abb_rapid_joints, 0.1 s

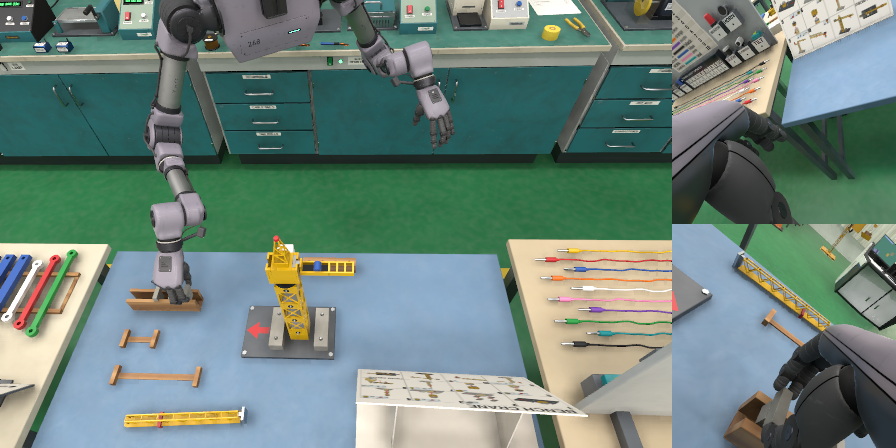R joints -3 29 92 7 -58 37, 463 -497 808, 0 0 -100, 87 -50 0, 33, tips 15 23 124, 23 71 125, 5 71 125, -11 40 58, -27 38 53. L joints -11 28 138 19 -87 20, 396 330 968, 0 0 -100, -100 0 0, 96, tips 15 12 123, 26 -105 124, 5 -106 125, -16 -106 122, -40 -102 103. Torso joints 494. Base. Camera 1168 -354 1802, -56 26 -79, 47 88 -4
T_ROB_R: MoveAbsJ [-2.8,28.9,91.6,7.2,-57.7,37.2], vmax, fine, tool0;
T_ROB_R: g_MoveTo 32.6;
T_ROB_R: Set_thumb [14.8,22.9,124.2];
T_ROB_R: Set_index [22.6,70.5,125.1];
T_ROB_R: Set_middle [5.0,70.5,125.0];
T_ROB_R: Set_ring [-11.5,40.2,58.1];
T_ROB_R: Set_little [-27.2,37.8,53.4];
T_ROB_L: MoveAbsJ [-10.7,28.0,137.8,18.7,-86.6,20.3], vmax, fine, tool0;
T_ROB_L: g_MoveTo 96.0;
T_ROB_L: Set_thumb [15.1,12.0,123.1];
T_ROB_L: Set_index [25.9,-105.5,124.4];
T_ROB_L: Set_middle [5.0,-106.2,125.3];
T_ROB_L: Set_ring [-16.1,-106.3,121.7];
T_ROB_L: Set_little [-39.7,-102.1,103.2];
Set_torso [494.2];
Set_base [0.0,0.0,0.0];

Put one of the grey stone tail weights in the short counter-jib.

T_ROB_R: MoveAbsJ [-1.0,30.2,96.3,8.7,-63.9,37.3], vmax, fine, tool0;
T_ROB_R: g_MoveTo 18.0;
T_ROB_R: Set_thumb [16.0,35.7,122.0];
T_ROB_R: Set_index [21.7,64.4,123.9];
T_ROB_R: Set_middle [5.0,64.5,123.7];
T_ROB_R: Set_ring [-11.4,40.9,56.6];
T_ROB_R: Set_little [-27.1,38.6,52.3];
T_ROB_L: MoveAbsJ [-10.5,27.9,137.7,18.7,-86.6,20.2], vmax, fine, tool0;
T_ROB_L: Set_thumb [15.0,12.0,123.1];
